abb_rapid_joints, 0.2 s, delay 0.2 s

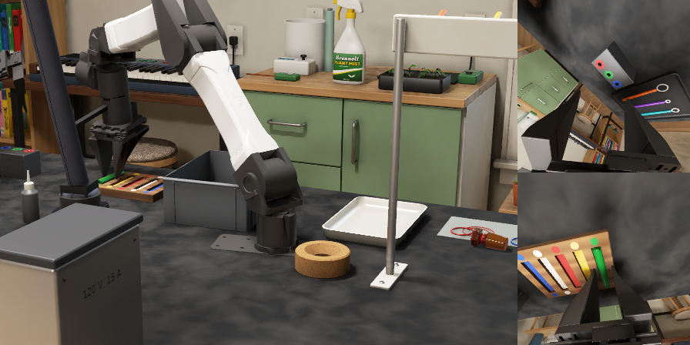R joints 55 44 64 68 97 66, 307 81 29, 15 -2 -99, 20 98 1, 26. L joints -12 -13 117 52 78 16, 334 311 127, 43 -12 -89, -36 88 -29, 75. Camera -1181 -570 480, 94 22 -27, 23 -97 0
T_ROB_R: MoveAbsJ [54.8,43.6,64.4,67.9,97.4,66.2], vmax, fine, tool0;
T_ROB_R: g_MoveTo 26.0;
T_ROB_L: MoveAbsJ [-12.1,-13.2,116.8,52.4,78.1,15.8], vmax, fine, tool0;
T_ROB_L: g_MoveTo 75.0;

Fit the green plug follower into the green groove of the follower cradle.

T_ROB_R: MoveAbsJ [54.9,38.9,66.5,66.7,97.5,66.1], vmax, fine, tool0;
T_ROB_R: g_MoveTo 40.0;
